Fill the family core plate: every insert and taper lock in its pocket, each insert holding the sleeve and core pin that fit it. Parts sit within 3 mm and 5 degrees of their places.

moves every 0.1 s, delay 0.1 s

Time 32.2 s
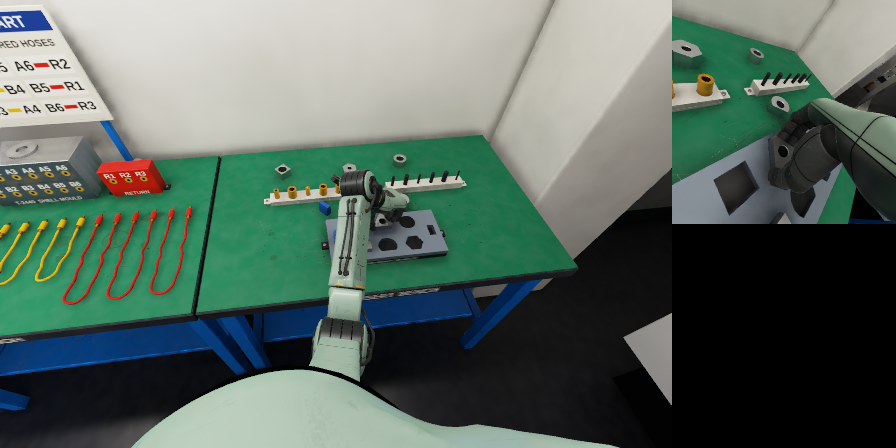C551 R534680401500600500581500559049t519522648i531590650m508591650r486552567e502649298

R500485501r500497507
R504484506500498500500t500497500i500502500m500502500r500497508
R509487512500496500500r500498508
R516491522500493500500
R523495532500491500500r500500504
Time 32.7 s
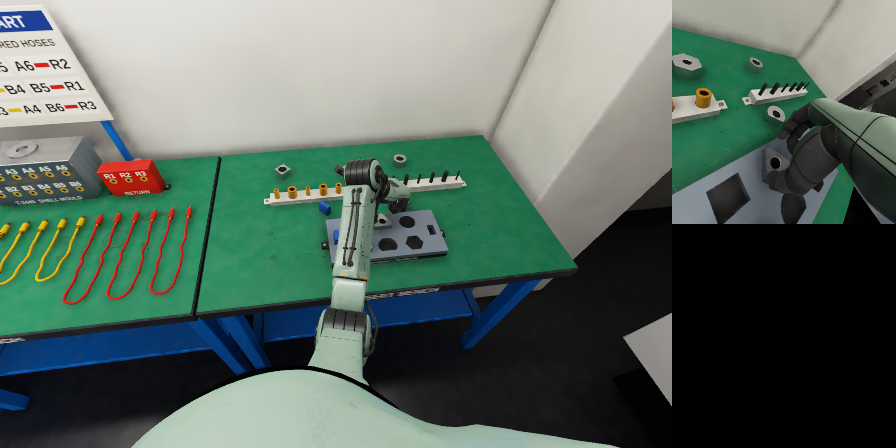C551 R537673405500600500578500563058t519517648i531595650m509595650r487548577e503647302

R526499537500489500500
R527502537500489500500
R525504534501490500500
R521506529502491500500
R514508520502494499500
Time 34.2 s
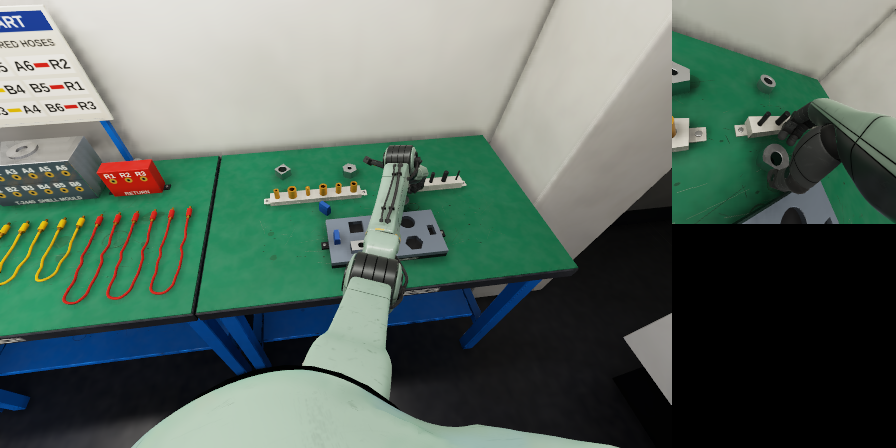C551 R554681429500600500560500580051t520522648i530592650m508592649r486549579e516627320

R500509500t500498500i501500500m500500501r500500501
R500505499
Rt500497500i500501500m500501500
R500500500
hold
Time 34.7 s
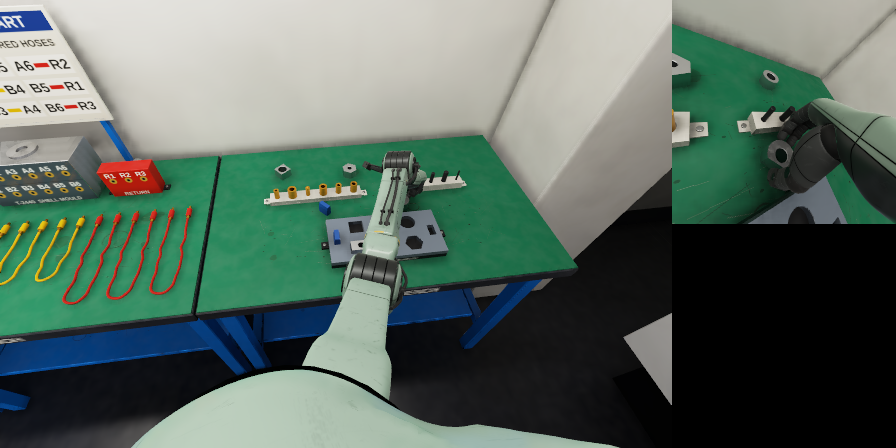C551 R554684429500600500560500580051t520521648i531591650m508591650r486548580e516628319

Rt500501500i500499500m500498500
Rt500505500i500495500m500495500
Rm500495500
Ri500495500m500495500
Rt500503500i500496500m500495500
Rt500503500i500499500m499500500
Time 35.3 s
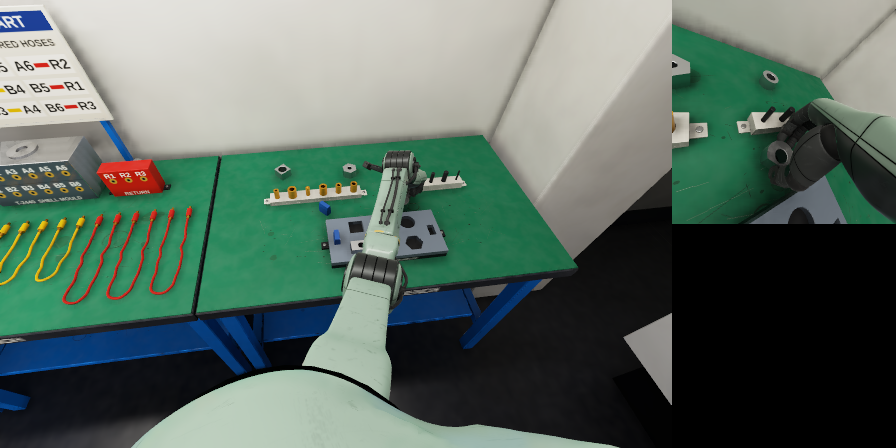C551 R554684429500600500560500580042t520525648i531587650m508587650r486548580e516627319

Rt500503500i500501500m500501500
Rt500506499i499497499m500496498r500500499
Rt501514497i499492498m500490497r500500496
Rt502521495i499488498m499487496
R500498500r500500496
R499491499t502522495i499489498r500500497
R499483497500498500500m500489497r500500497
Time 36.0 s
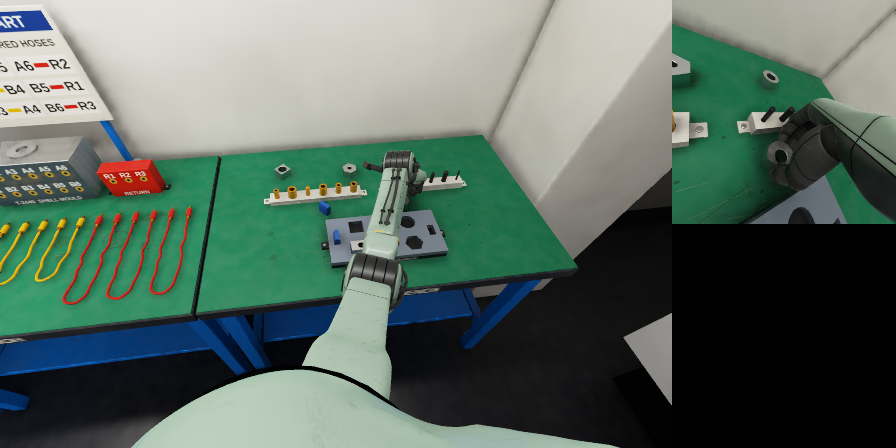C551 R554684429500600500560500580037t520528648i531584650m508584649r486548576e516627319

R496476490501494500500r500501497
R494473481500491500500r500501497
R491476473500488500500
R489483468500485500500t501522494r500501497
R488491465499483500500
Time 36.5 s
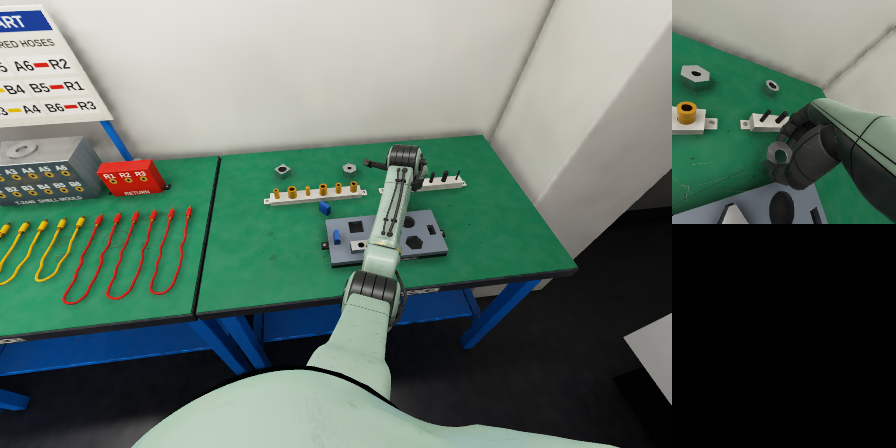C551 R551673421500600501549499587037t520528649i531584650m508584650r486549571e516635312

R487495464499483501500
R487497464499483501500r500501498
R488499464499483501500
R488499465499483501500
R488500465499483501500
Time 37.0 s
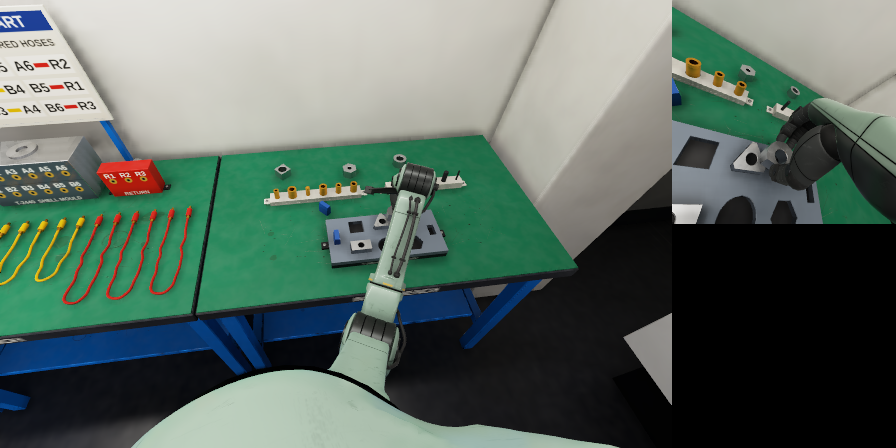C551 R544671402501600501519499598037t520528648i531584650m508584650r486551567e515648297

R488500467499484501500
R490502470499486500500
R492503477499489500500
R494504484499492501500
R497503491499496501500
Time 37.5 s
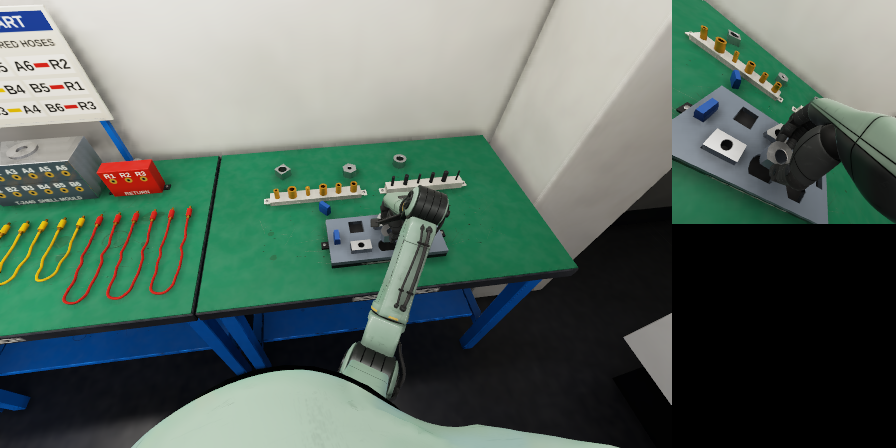C551 R538672385501600501491499600037t520528648i531584650m508584650r486551567e514655286

hold
hold
R500499500
R500502499499499501500
R500505499499498501500
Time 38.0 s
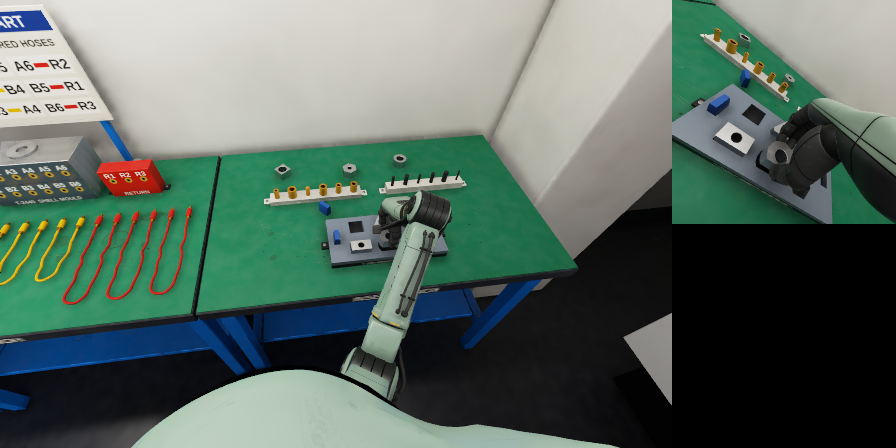C551 R537673383500600500488500599037t520528648i531584650m508584650r486551567e514655284

R501506500
R500506500500499500500
hold
hold
hold
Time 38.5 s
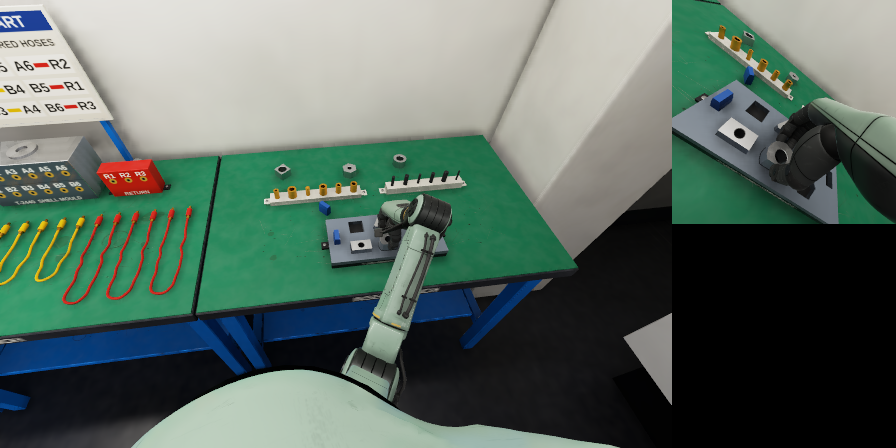C551 R537676383499600499485501599037t520528648i531584650m508584650r486551567e514655284

hold
R501500500
R501500501500501500500
R501501500
R500501500
R500503500
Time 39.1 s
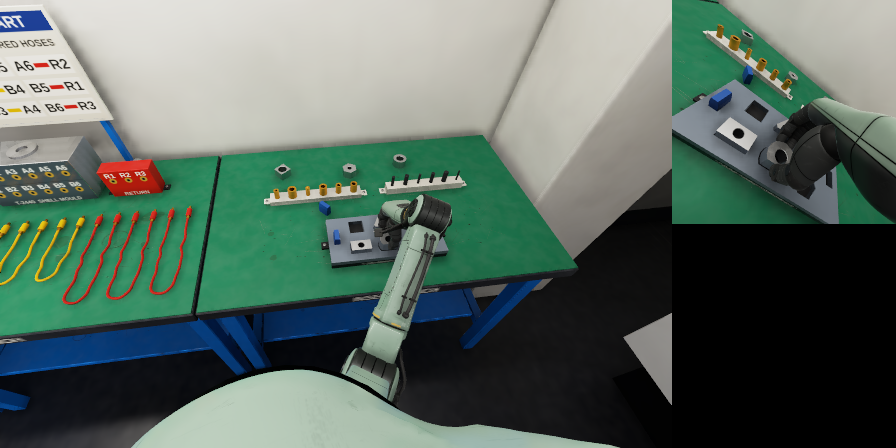C551 R538677383499600499486501599037t520528648i531584650m508584650r486551567e514655284

R500504500
R500506499
R500508500
hold
hold
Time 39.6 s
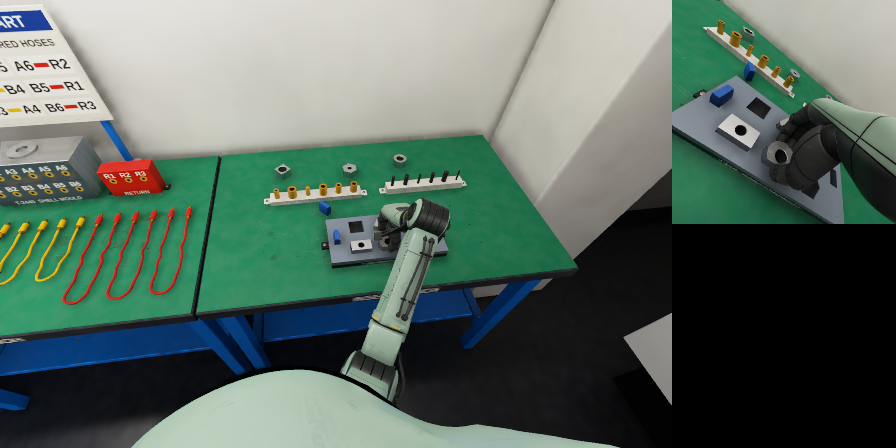C551 R538680383499600499486501599037t520528648i531584650m508584650r486551567e514656282

hold
hold
R500500500t501517496i499492498m500492497
R500501499t500506499i500497499m500497499
Rt500499500i500501500m500501500
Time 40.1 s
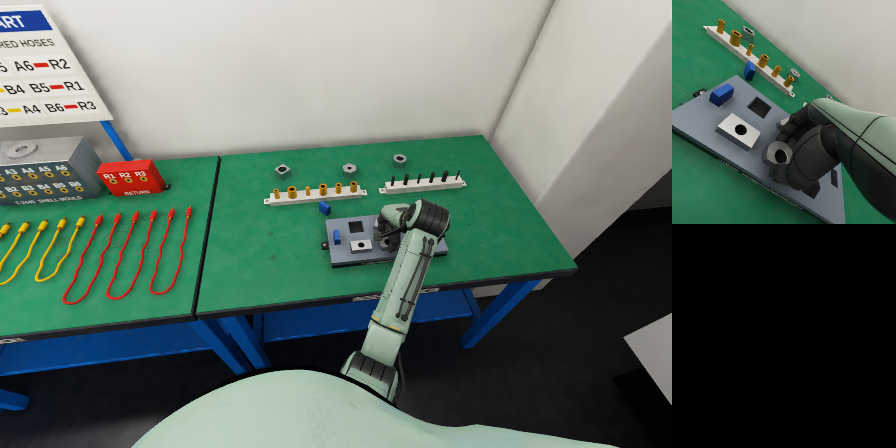C551 R538680383499600499486501599037t520528648i531584650m508584650r486551567e514656282

hold
R500500500t500499500i500501500m500501500
R500499500i500501500
R500492500t500497500i500503500m500503500
R499484501t500493500i500506500m500507500r500499504
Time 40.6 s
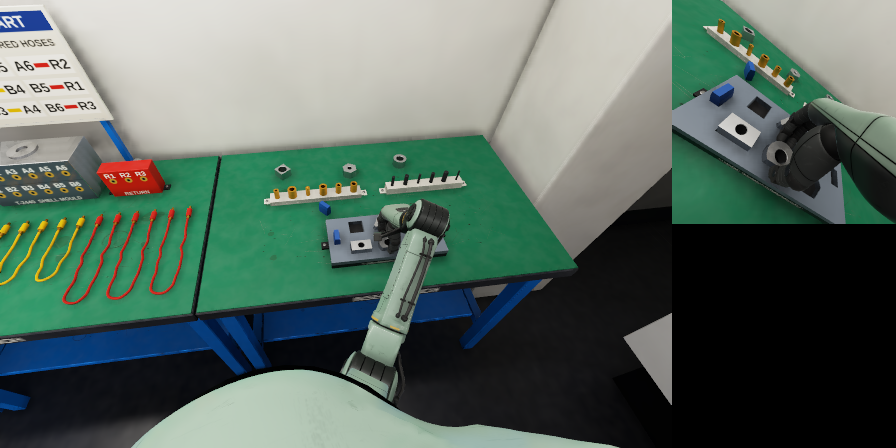C551 R538680383499600499486501599041t520526649i531586650m508586650r486551567e514656283

R494483505500503500500t500494500r500498507
R487487509500507500500t500497500m500503500r500498509
R478491517500511500500r500499507
R471493523500515499500r500499505
R468496525500517499500r500500503
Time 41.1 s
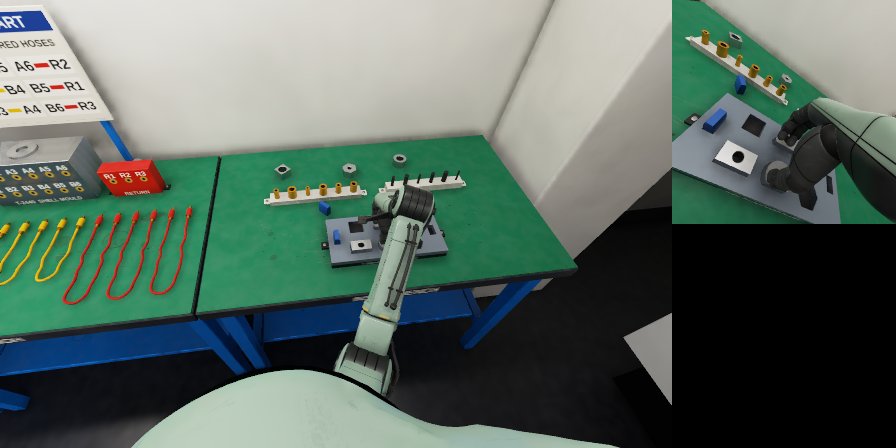C551 R530672389499600499500501600053t519520649i531592650m508592650r486549577e512655287

R467498525500517500500r500500502
R467499526501517500500
R467500526501517499500
R467500526501517499500
R467499526501517499500
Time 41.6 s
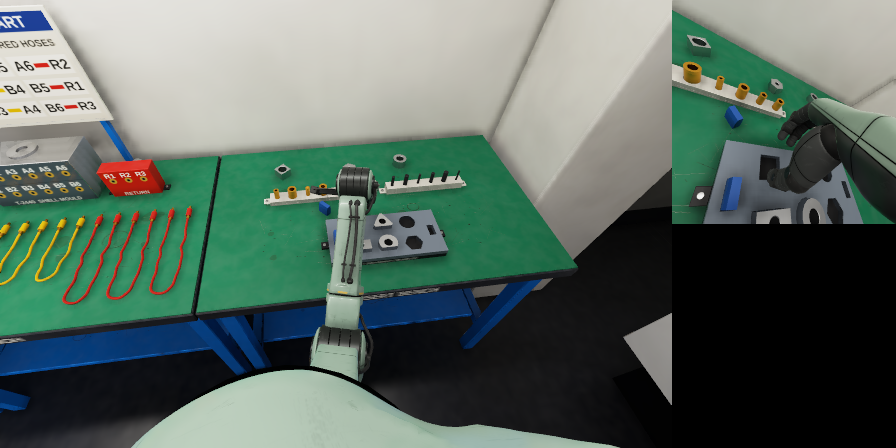C551 R512672403500600499532501595053t520520649i531592650m508592650r486549579e501651295

R467500525500517500500
R468501525500516500500
R470503523501515500500
R474504520501514499500
R481506515501510499500
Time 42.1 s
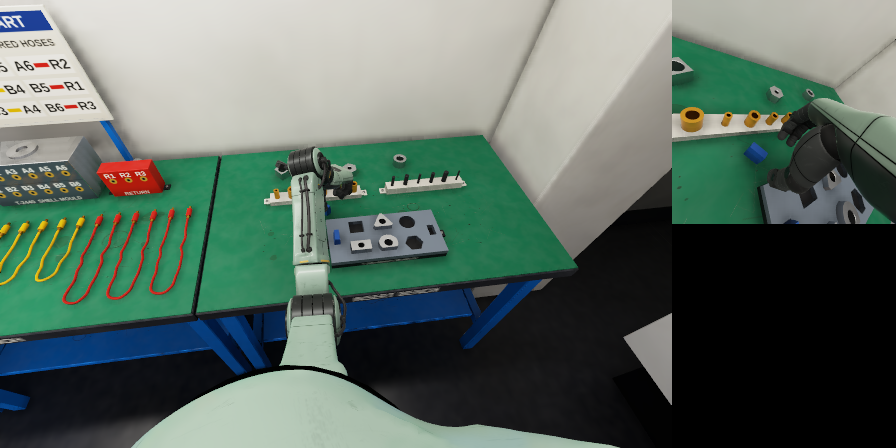C551 R495673417500600500560501580053t520520649i531592650m508592650r486549580e489643307

R488506509501506500500
R495505504
hold
hold
R500499500500500500500
R500500500t500502500i500498500m500498500
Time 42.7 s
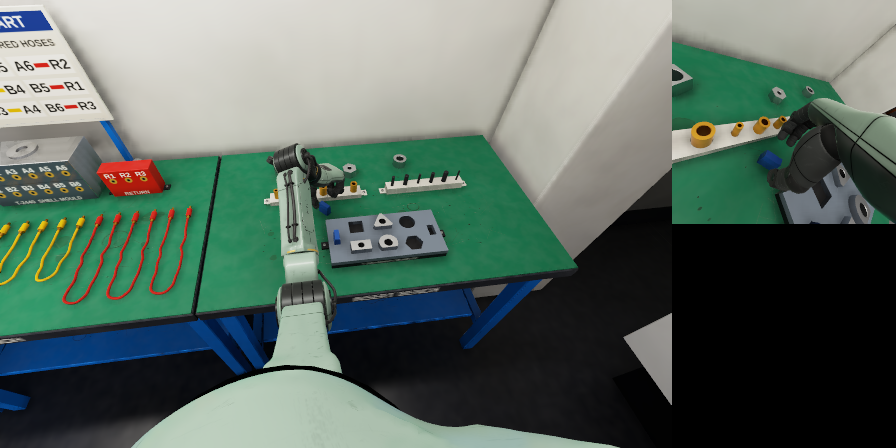C551 R491675420500600500567500575053t520520649i531592650m508592650r486549580e485638312

R500505500t500505500i500495500m500494500
R500511500t500509500i500492500m500491500
R500514501t500511500i500490500m500489500
R500515501t500509500i500495500m500494500
R500514500t500503500i500495500m500495500
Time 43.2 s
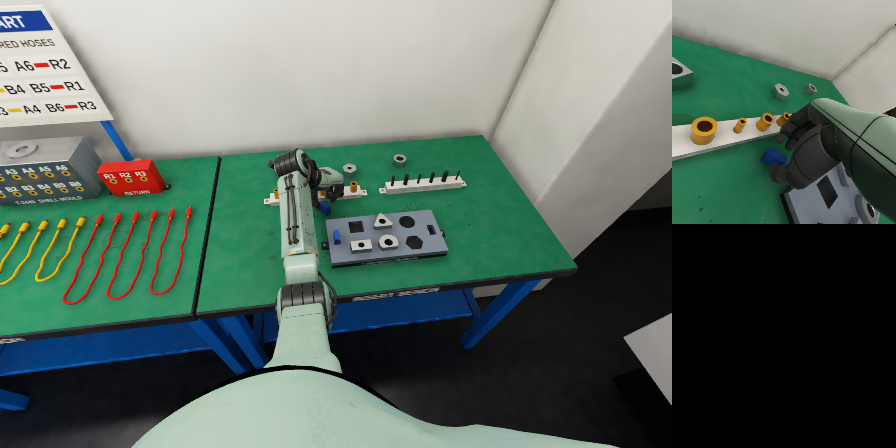C551 R491680421500600500567500575033t520530649i531583650m508581650r486549580e485639312

R500512499t500503500i500496500
R500506500t500504499i499497500m500496499r500500499
Rt499500500m500499500r500500501
R500500500t499500500
Rt500499500m500501500r500500501
Rt500501500i500499500m500498500
